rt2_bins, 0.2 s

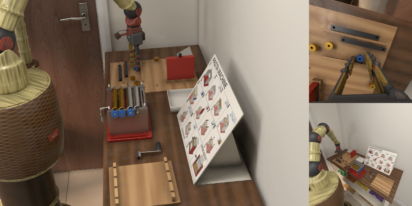R 260 616 31, -1 0 -100, -70 72 1, 38. Base. Camera 1177 -1131 1026, -37 77 -52, 91 40 -5

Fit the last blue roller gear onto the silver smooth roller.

0 128 128 128 128 128 128 224 128 128 128
